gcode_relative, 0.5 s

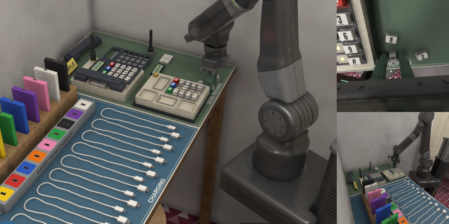R 386 -80 19, 0 0 -100, 37 -93 0, 23. Base. Camera -466 1027 1013, 53 -57 -63, -71 -70 3

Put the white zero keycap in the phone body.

G91 G1 X-0.2 Y0.0 Z-0.5 A0.0 B0.0 C0.0 S10.2
